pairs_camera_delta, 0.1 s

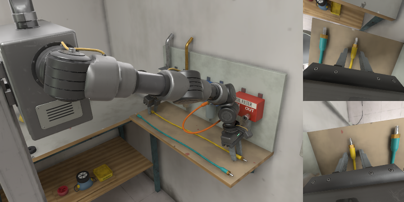R 364 230 1067, 27 90 35, -71 43 -55, 35. L 6 59 1474, -6 75 65, 79 -37 50, 35. Camera 720, -7 -89 -44

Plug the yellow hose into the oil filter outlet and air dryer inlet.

R: position x=+2 y=+2 z=+0 grip=-35 | L: position x=+0 y=+3 z=+1 grip=-35
